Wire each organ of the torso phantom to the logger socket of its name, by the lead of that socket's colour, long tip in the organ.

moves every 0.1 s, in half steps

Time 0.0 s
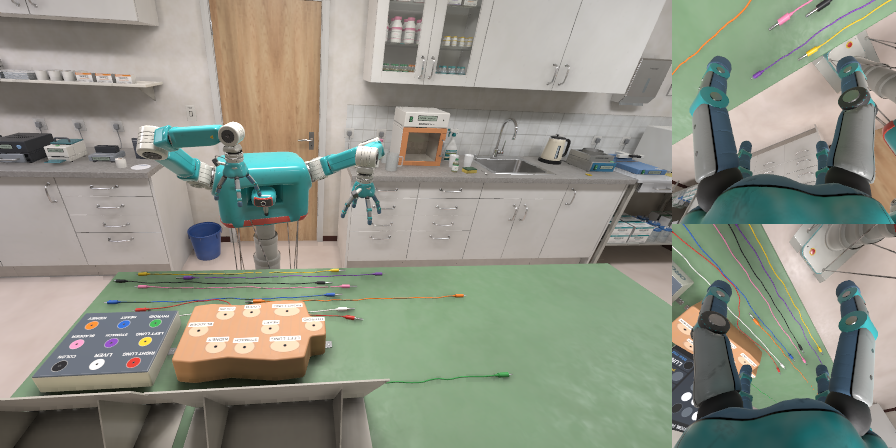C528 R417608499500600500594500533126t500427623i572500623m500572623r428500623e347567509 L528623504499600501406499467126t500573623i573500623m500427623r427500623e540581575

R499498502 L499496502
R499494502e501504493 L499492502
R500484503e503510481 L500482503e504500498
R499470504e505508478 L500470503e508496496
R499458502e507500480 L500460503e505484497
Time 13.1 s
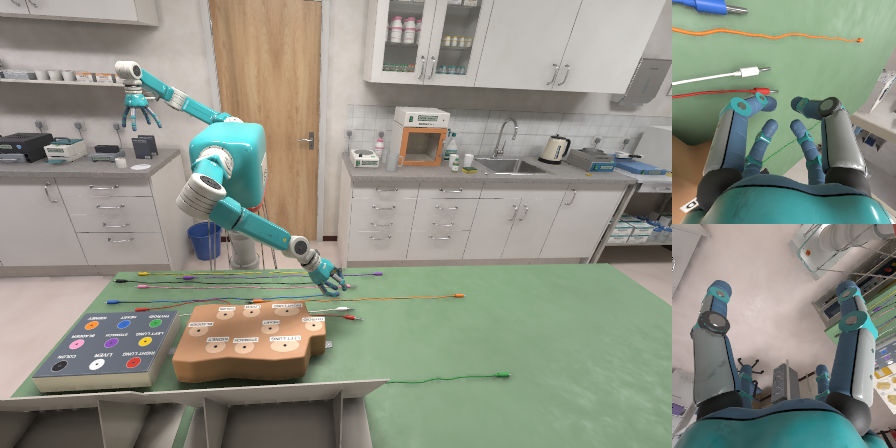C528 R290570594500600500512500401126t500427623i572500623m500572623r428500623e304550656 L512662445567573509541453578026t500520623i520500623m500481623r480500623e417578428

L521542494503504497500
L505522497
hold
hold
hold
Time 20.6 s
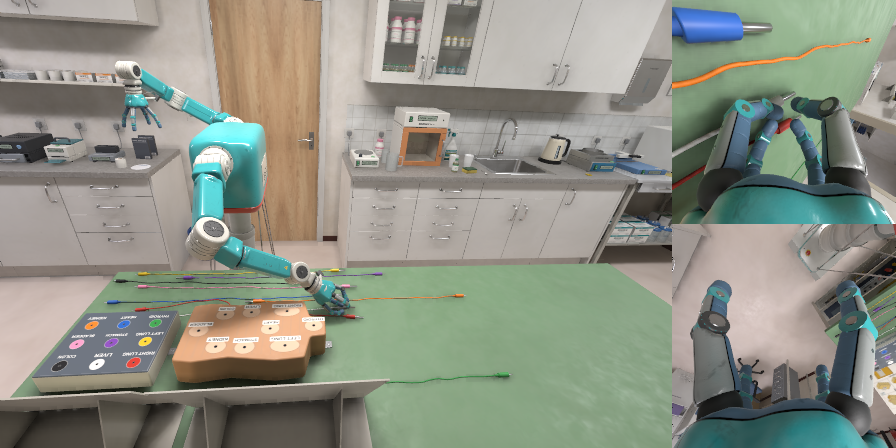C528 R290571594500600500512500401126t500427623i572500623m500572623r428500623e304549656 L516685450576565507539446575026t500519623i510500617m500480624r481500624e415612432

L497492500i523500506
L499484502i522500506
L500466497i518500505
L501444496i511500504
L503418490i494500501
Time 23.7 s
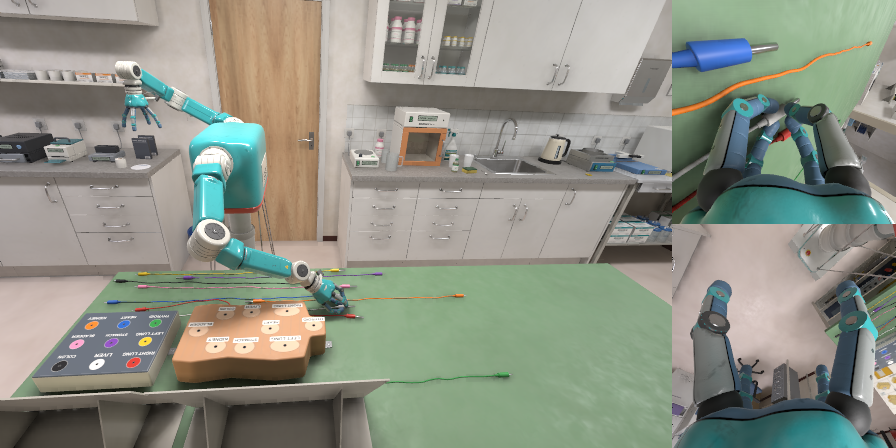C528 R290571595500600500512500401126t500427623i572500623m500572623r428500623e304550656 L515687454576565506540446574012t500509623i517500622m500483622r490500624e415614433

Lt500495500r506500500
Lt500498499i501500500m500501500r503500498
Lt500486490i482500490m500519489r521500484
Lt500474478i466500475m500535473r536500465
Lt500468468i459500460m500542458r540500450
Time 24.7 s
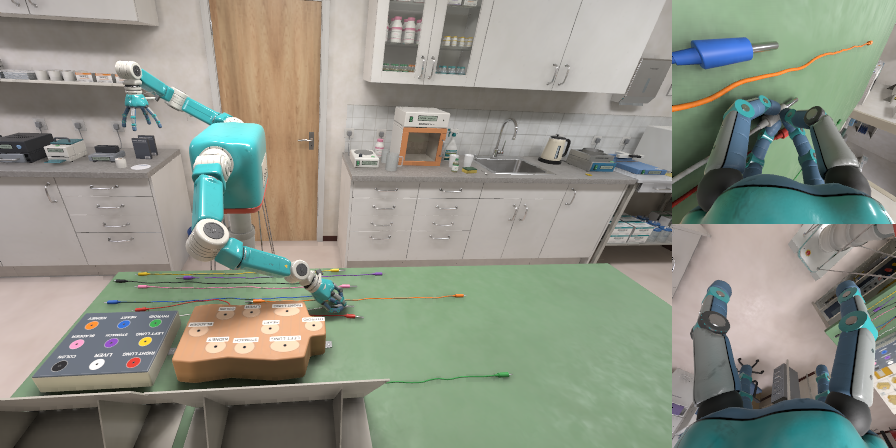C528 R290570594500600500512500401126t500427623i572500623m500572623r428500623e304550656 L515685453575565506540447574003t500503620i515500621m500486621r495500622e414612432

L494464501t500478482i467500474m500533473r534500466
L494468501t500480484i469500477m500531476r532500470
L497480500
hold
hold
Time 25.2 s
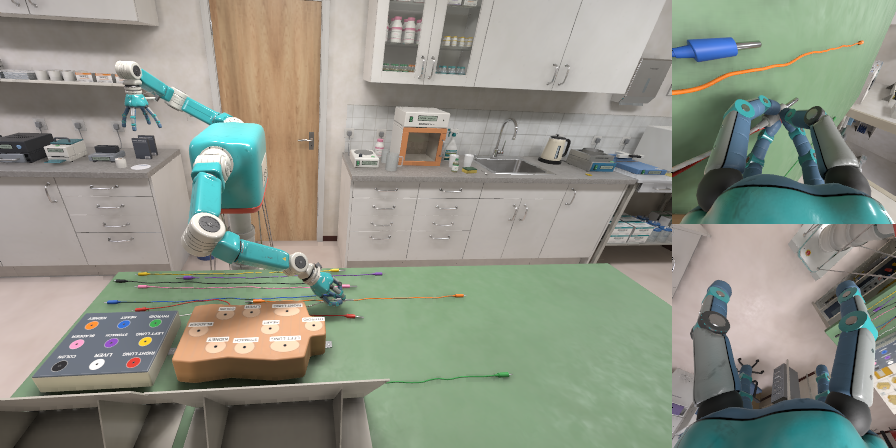C528 R290570594500600500512500401126t500427623i572500623m500572623r428500623e304550656 L514679453575565506540447574003t500503620i515500621m500486621r495500622e413607430

hold
hold
L497480500
L494458501499500504500
L492432501496500515500e524400486
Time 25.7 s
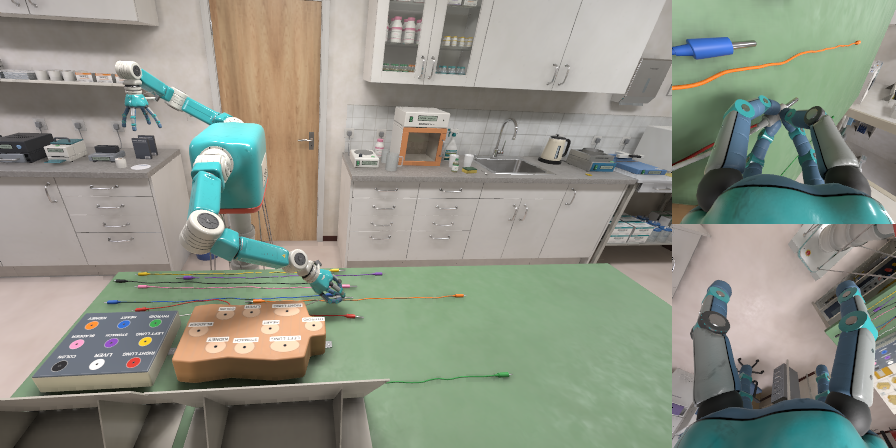C528 R290570594500600500512500401126t500427623i572500623m500572623r428500623e304550656 L513676453575566506540447574003t500503620i515500621m500486621r495500622e413603429

L486412498492500525500e540358492
L476406488489500532500t500479482i467500474m500533473r534500466
L466408485488498539500t500476479i464500469m500536468r537500461
L454412483488496545500t500474475i462500464m500538463r539500455
L440416478488496552500t500473473i461500461m500540460r540500452
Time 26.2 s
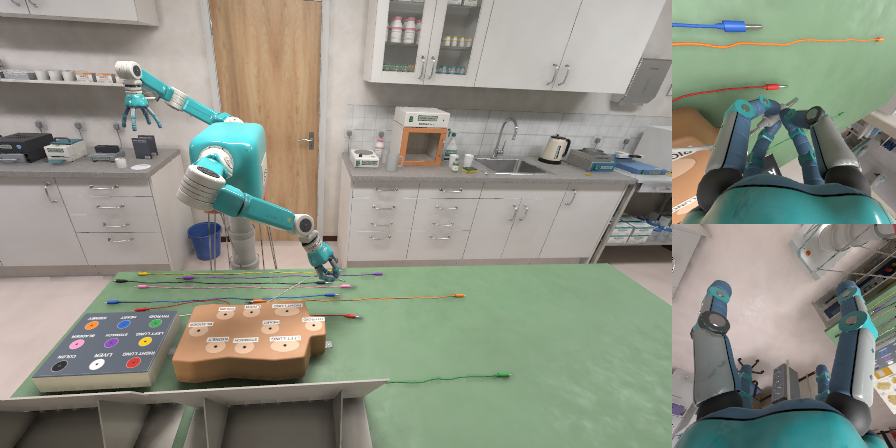C528 R290571594500600500512500401126t500427623i572500623m500572623r428500623e304550656 L505651450551586499553470580003t500503620i515500621m500486621r495500622e417571429

L429430472488496558500
L422444469490494559500t500473474
L416460461490492559500
L412474458490492559500
L411482457491494558500
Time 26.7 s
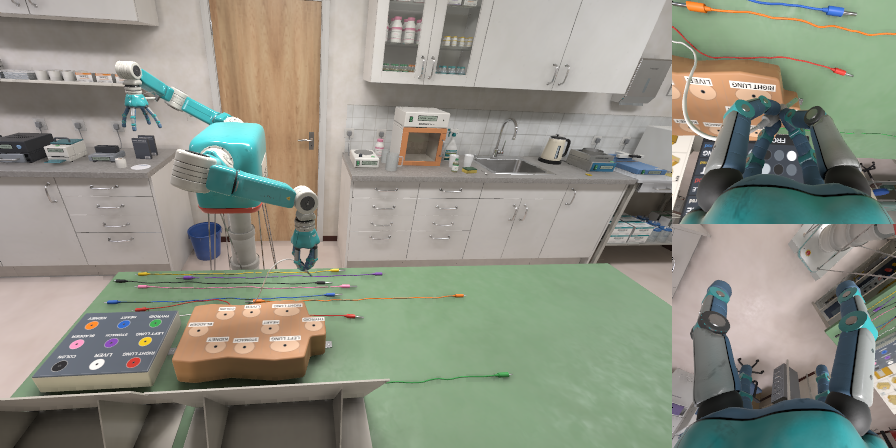C528 R290570594500600500512500401126t500427623i572500623m500572623r428500623e304550656 L484638442505599491554505584003t500503620i514500621m500486621r495500622e414562430

L409488456492496559500
L405494452494496557500
L403502450495496553500
L408522454496496546500t500475477i463500466m500538465r538500458
L417548459498496537500t500479483i468500475m500532474r534500468
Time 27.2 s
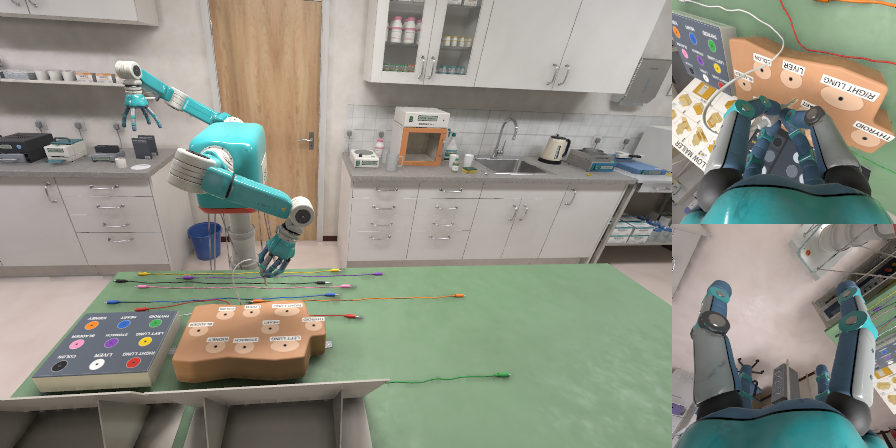C528 R290570594500600500512500401126t500427623i572500623m500572623r428500623e304549656 L457637429456589484540535585003t500503620i514500621m500486621r495500622e413563430

L441564471498498524500t500480484i469500477m500531476r532500470
L470566486498500512500
L491554495
L500536500
L502518501
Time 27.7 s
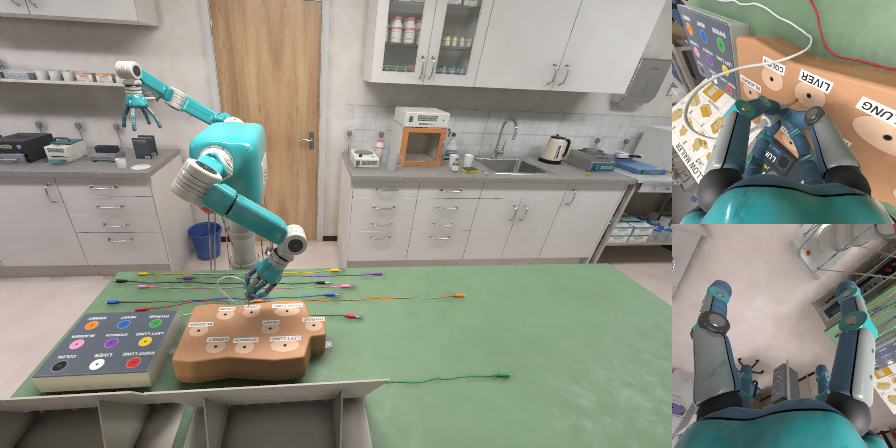C528 R290570594500600500512500401126t500427623i572500623m500572623r428500623e304550656 L446654424443580483533541585003t500503620i515500621m500486621r495500622e416570429

L500506500
hold
hold
hold
hold
hold
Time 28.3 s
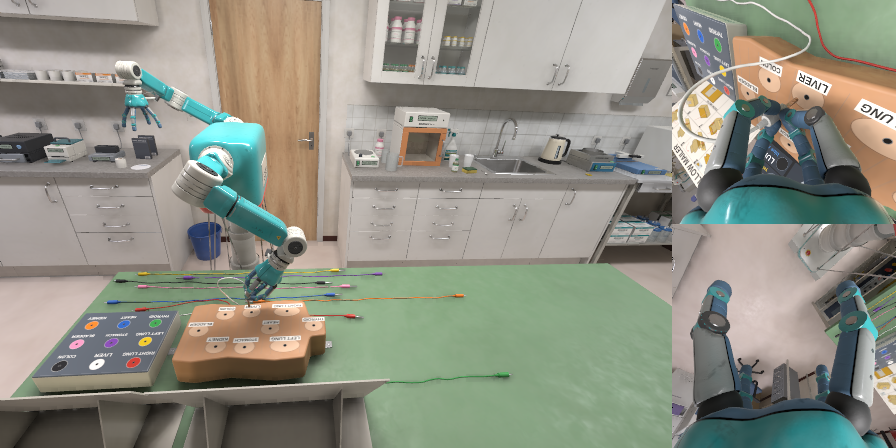C528 R290570594500600500512500401126t500427623i572500623m500572623r428500623e304550656 L446655424443581483533541585003t500503620i515500621m500486621r495500622e416570429

L503498500
hold
hold
L502498501
L507508504m501531476
L513516503m501531476
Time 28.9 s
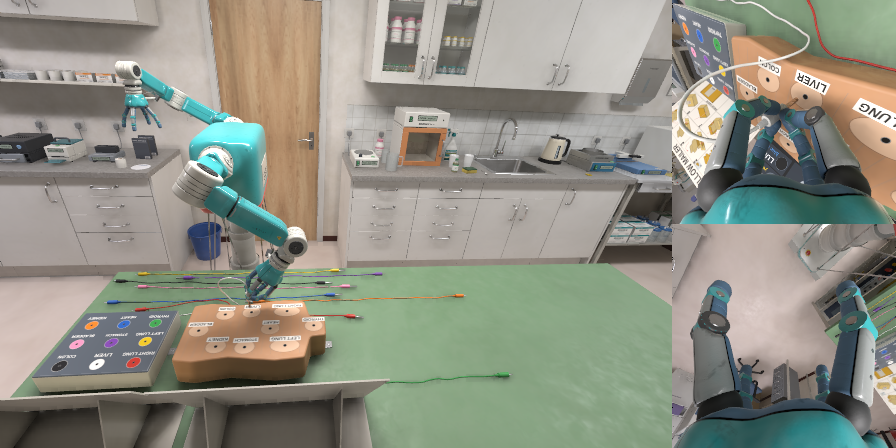C528 R290571594500600500512500401126t500427623i572500623m500572623r428500623e304550656 L446656424443581483533541585003t500503620i515500621m500486621r495500622e417571429

L509516502m501531476
L503512500i469501476m501531476
L500508497m501531476
L498506496i469501476m501531476
L498504496i469501476m501531476
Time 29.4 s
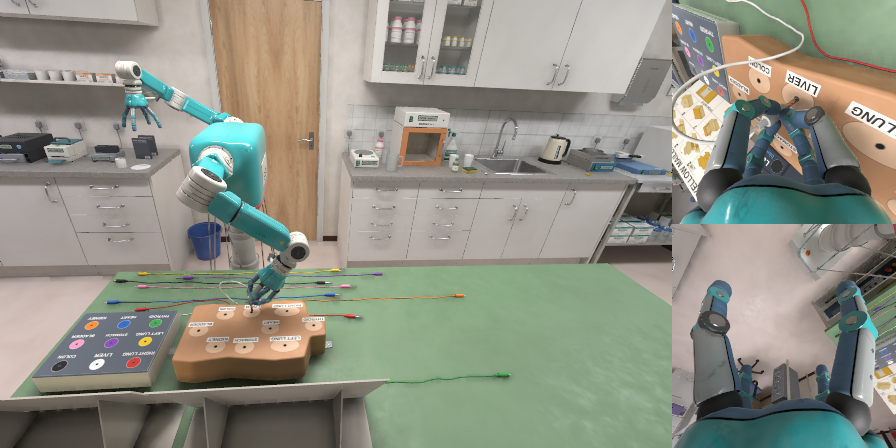C528 R290571594500600500512500401126t500427623i572500623m500572623r428500623e304550656 L447659424443581483533541585003t500503620i515500621m500486621r495500622e418574429

L500504497i469501476m501531476
L502504501i469501476m501531476
L502506501i469501476m501531476
Li469501476m501531476
Li469501476m501531476
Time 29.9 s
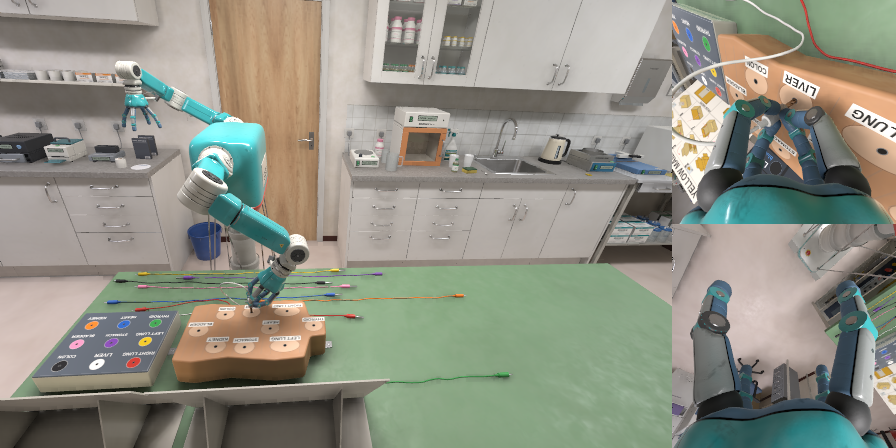C528 R290571594500600500512500401126t500427623i572500623m500572623r428500623e304550656 L447661423443580483533542585003t500503620i515500621m500486621r495500622e419575429

Li469501476m501531476
Li469501476m501531476
Li469501476m501531476
L502500501i469501476m501531476
L502506501i469501476m501531476
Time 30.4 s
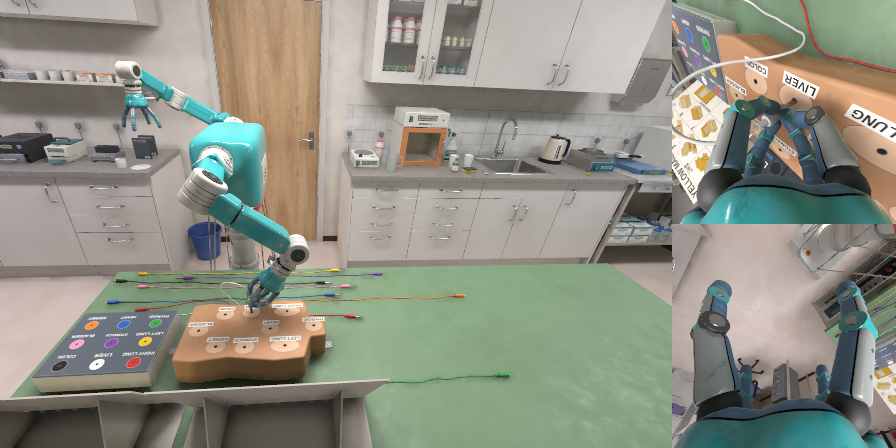C528 R290570594500600500512500401126t500427623i572500623m500572623r428500623e304550656 L447661423443581483533542585003t500503620i515500621m500486621r495500622e419575429

L502514501i469501476m501531476
L502518501i469501476m501531476
L502518501t500479483i467501474m501533474r534500467
L502520501t500476479i464501469m501536469r537500461
L503522503t500474476i462501464m501539464r539500455
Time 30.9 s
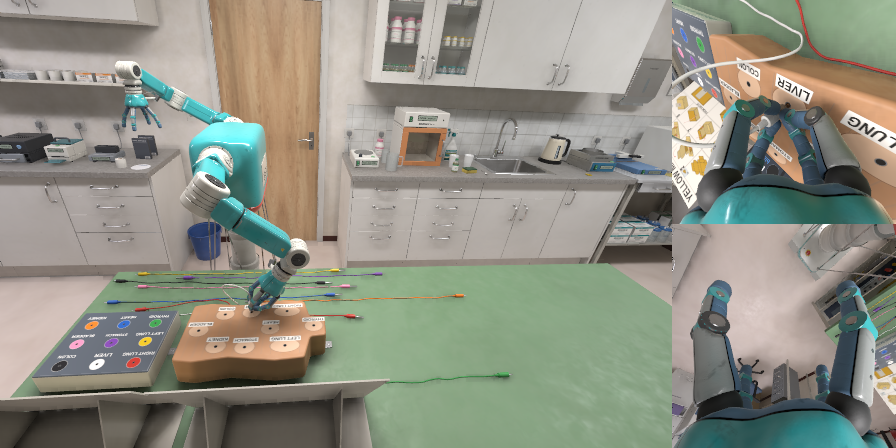C528 R290571595500600500512500401126t500427623i572500623m500572623r428500623e304549656 L447665423443580482533542585003t500502620i515500621m500486621r495500622e420578429

L504526501t500473474i461501461m501540461r540500452
L504526501
hold
Lm500540459
hold
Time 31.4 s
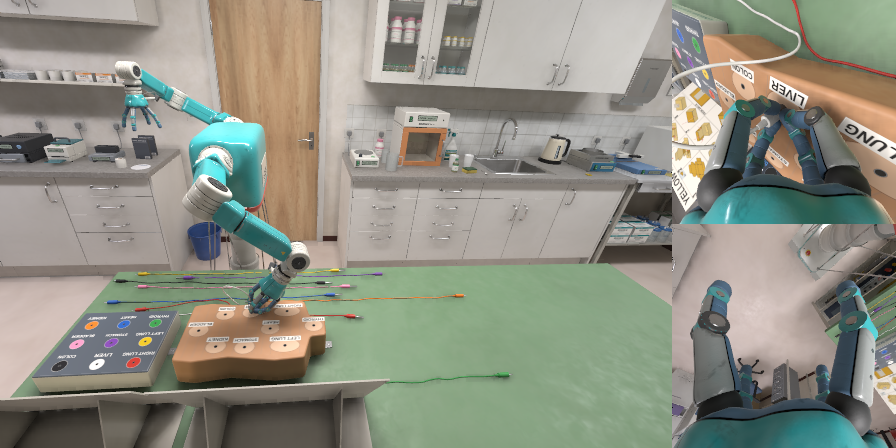C528 R290571595500600500512500401126t500427623i572500623m500572623r428500623e304550656 L447667424442580482533543584003t500502620i514500621m500486621r495500622e421580429

hold
L504506501t500479481i467500473m500534472r534500466
L502498501t500492495i487500493m500514493r514500491
L502496501t500501500i501500500m500499500r499500500
Lt500502500i502500500m500498500r498500500
Lt500503500i502500500m500498500r498500499
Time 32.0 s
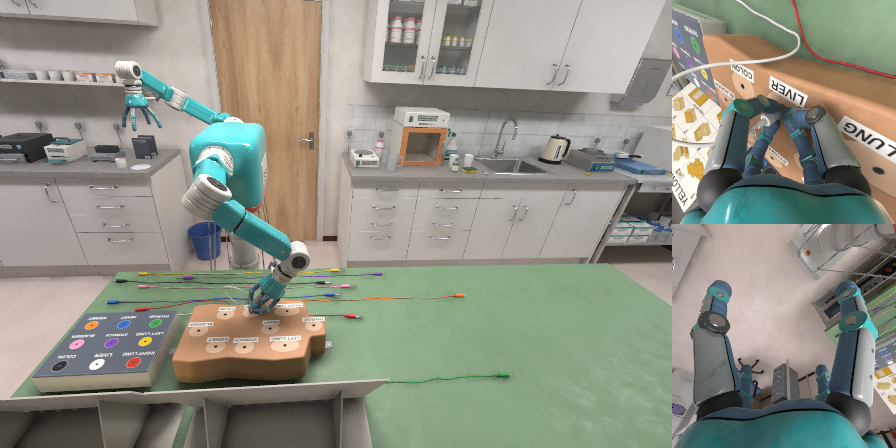C528 R290570594500600500512500401126t500427623i572500623m500572623r428500623e304550656 L448667424443580483533542585008t500505621i517500622m500483622r492500623e420579429

L500496500t500503499i503500499m500497499r497500499
Lt500511501i508500500m500493500r490500500
L500494500t500512502i510500501m500491500
L504486501i507500502m500494501r490500501
L513476503t500506502i501500502m500500501r492500502
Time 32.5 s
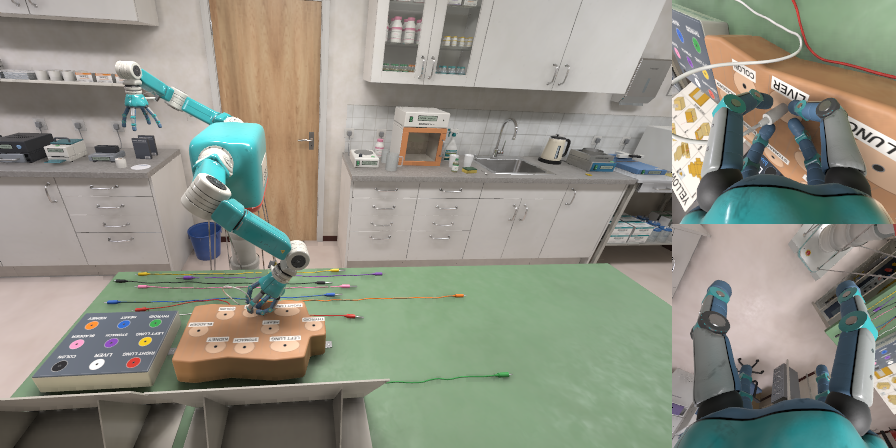C528 R290570594500600500512500401126t500427623i572500623m500572623r428500623e304549656 L448666424443581483533541585026t500516622i525500622m500476622r484500622e420578429

L520458507i496500501m500505501r497500501
L526440509i494500500
L529416509
L520402507499500502500i497500500
L470420493497500503500
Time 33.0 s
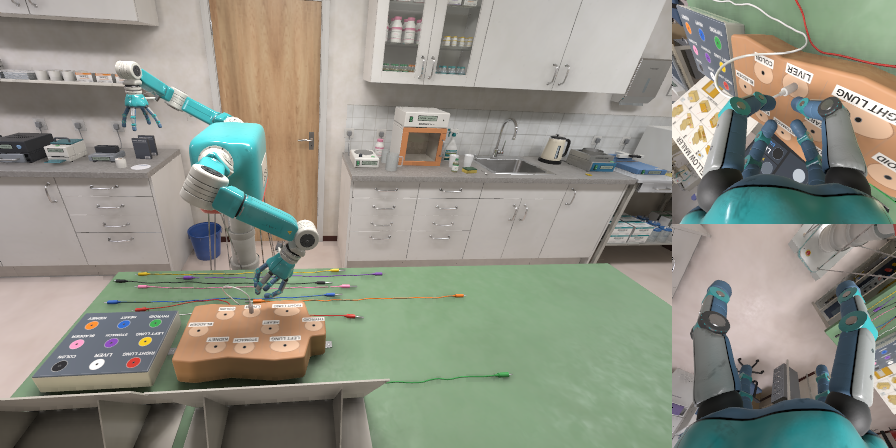C528 R290570594500600500512500401126t500427623i572500623m500572623r428500623e304549656 L454650425444581482533542585027t500520623i521500623m500480623r480500623e419571429

L418450476496500505500
L388478469496502505500
L379498467496502505500
L381508468498500506500
L384510468496500507500
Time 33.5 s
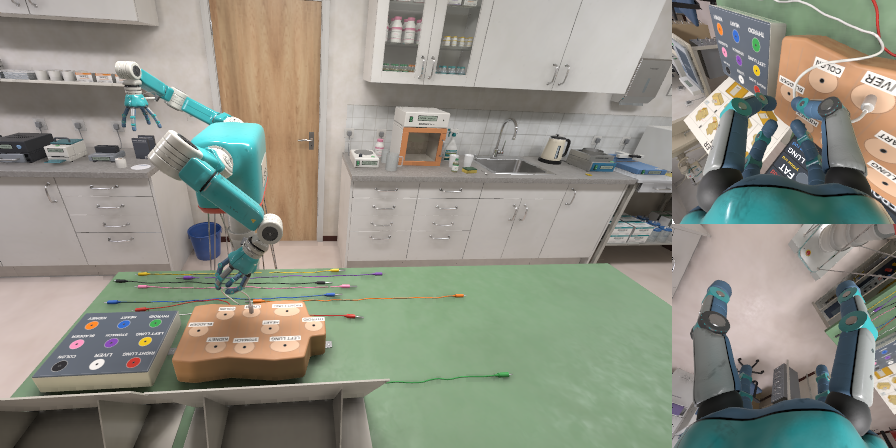C528 R290571594500600500512500401126t500427623i572500623m500572623r428500623e304550656 L429642418440578480532546583026t500520623i520500623m500480623r480500623e403552433

L383510472495500506500
L380510478495502503500
L380510488495502503500
L379510498495500506500
L380510506495500506500
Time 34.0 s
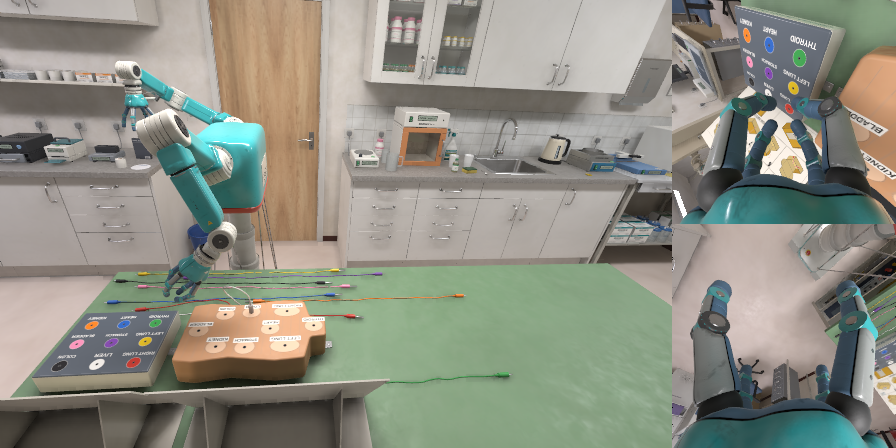C528 R290571594500600500512500401126t500427623i572500623m500572623r428500623e304549656 L395646412437574476529551581026t500520623i520500623m500480623r480500623e397541438

L381510515495500506500
L382510526493500505500
L384508533493500505500
L385508537496500505500
L387512538496500505500
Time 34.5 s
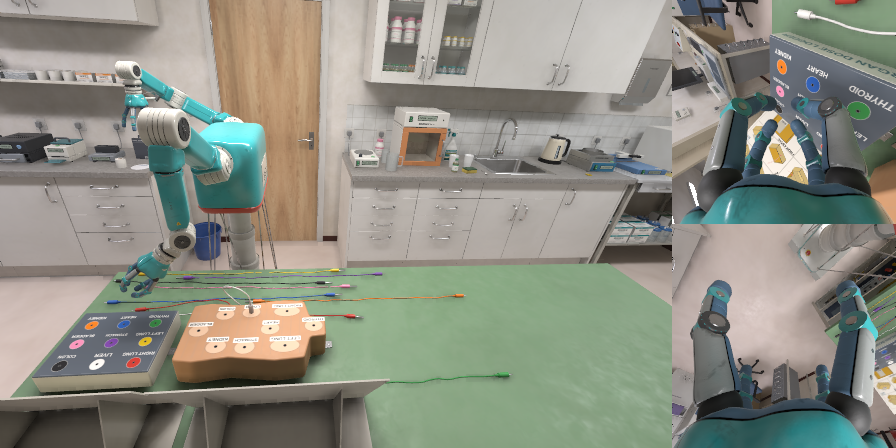C528 R290571594500600500512500401126t500427623i572500623m500572623r428500623e304549656 L359649419433569472526557578026t500520623i520500623m500480623r480500623e397540440

L387516538496500505500
L390522535495500503500
L403534531
L425544524497500503500
L458546512
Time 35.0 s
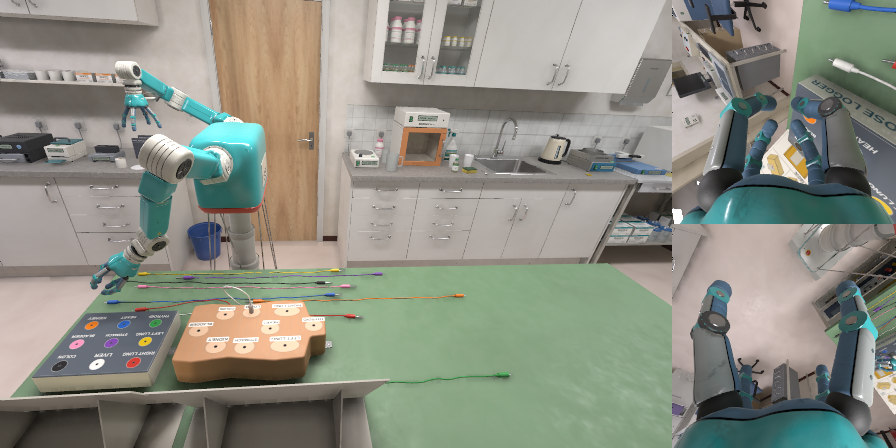C528 R290571594500600500512500401126t500427623i572500623m500572623r428500623e304550656 L332657428431566471525559577026t500520623i520500623m500480623r480500623e400559430

L486538504
L499520502
hold
hold
hold
hold
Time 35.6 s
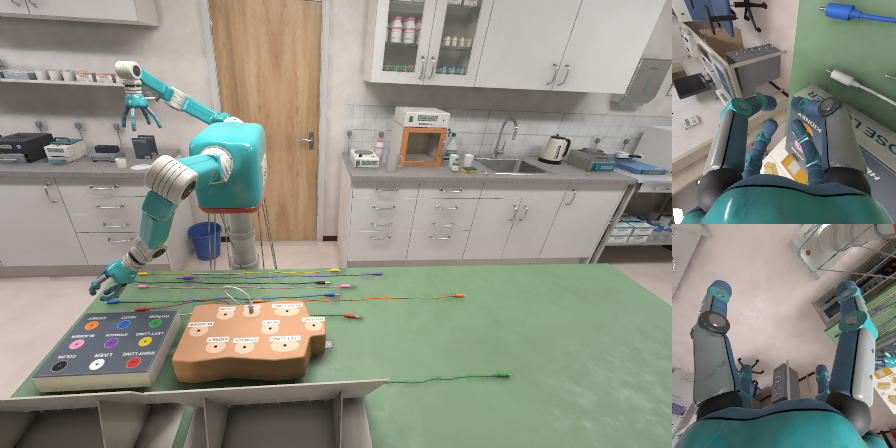C528 R290571594500600500512500401126t500427623i572500623m500572623r428500623e304549656 L329664429430565470524560576026t500520623i520500623m500480623r480500623e401567427

L503514503t500499500i498500500m500501500r502500500
L503534505500498500500t500495498i493500497m500507497r507500497
L504554511500494500500t500499500i499500500m500501500r501500500
L503566513499492502500
L504566511499494502500
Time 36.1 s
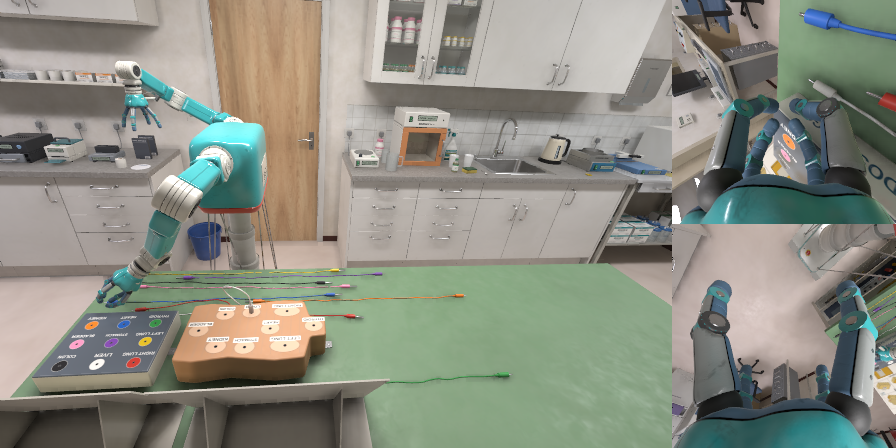C528 R290571594500600500512500401126t500427623i572500623m500572623r428500623e304550656 L329675431431565468521560577022t500518623i518500623m500482623r482500623e404582425

L504556508500496500500
L502540504
L502526501
L502516501
L500510500t500496500i496500500m500504500r504500500
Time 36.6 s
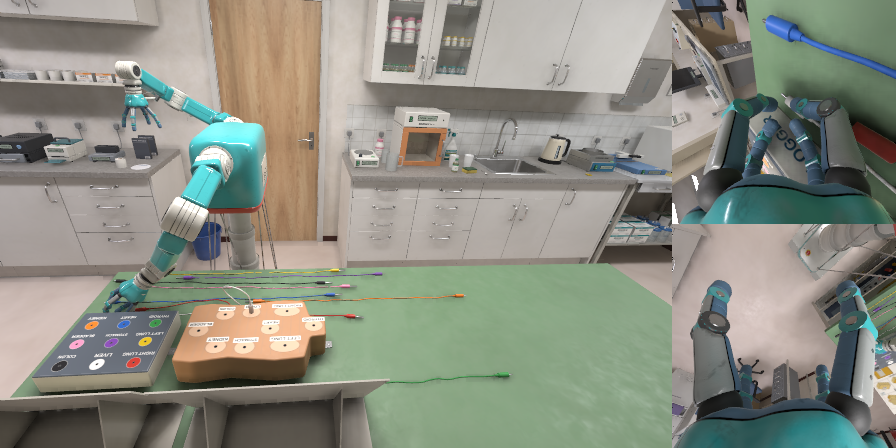C528 R290571594500600500512500401126t500427623i572500623m500572623r428500623e304550656 L330686433432565467520560577024t500518623i519500623m500482623r481500623e405594426

L500506500t500495500i495500500m500505500r505500500
L503502500t500495500i495500500m500505500r505500500
L503500500t500495500i494500500m500505500r506500500
L503500500t500495500i494500500m500505500r506500500
Lt500494500i494500500m500506500r507500499
